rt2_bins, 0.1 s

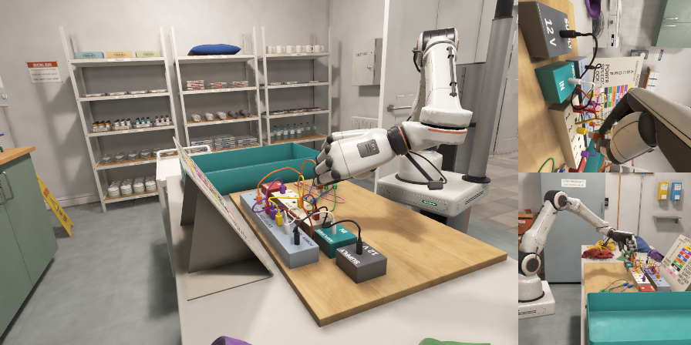R 674 51 146, -9 -83 -55, 98 -17 9, 1, tips 22 50 177, 23 80 178, 9 64 89, -15 61 80, -31 59 72. Base. Camera 1194 536 388, -53 -80 -29, -82 57 -6

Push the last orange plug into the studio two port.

0 128 128 121 126 129 126 255 128 128 128 128 128 128 128 128 128 128 128 128 128 128 128 128 128 128
